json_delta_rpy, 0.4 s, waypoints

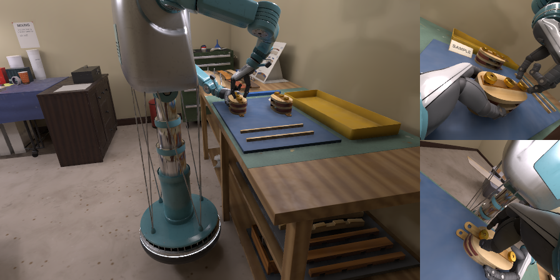R 323 -132 959, 0 1 -100, -96 27 1, 18, tips 15 24 124, 15 70 126, 7 44 74. L 340 -61 901, -25 -92 -31, -97 24 6, 70, tips 16 -4 125, 22 -91 125, 5 -88 125. Base. Camera -218 -1164 1266, 32 85 -41, 93 -37 -5

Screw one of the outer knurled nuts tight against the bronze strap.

{"right": {"position": {"x": 0.5, "y": 1.2, "z": -1.3}, "rotation": {"roll": -0.7, "pitch": -0.5, "yaw": 51.7}, "thumb": {"thumb_x": 0.1, "thumb_y": -0.3, "thumb_z": 0.0}, "index": {"index_x": -0.1, "index_y": 0.0, "index_z": 0.0}, "middle": {"middle_x": 0.0, "middle_y": 0.1, "middle_z": 0.2}}, "left": {"position": {"x": -0.1, "y": 0.2, "z": -1.0}, "rotation": {"roll": 0.2, "pitch": 0.6, "yaw": 0.0}, "grip": 0.57, "thumb": {"thumb_x": 3.7, "thumb_y": -22.6, "thumb_z": -1.0}, "index": {"index_x": -0.3, "index_y": 17.1, "index_z": -0.1}, "middle": {"middle_x": -2.5, "middle_y": 3.2, "middle_z": -0.2}}, "base": {"forward": 0.0, "left": 0.4, "turn_left": 0.0}}
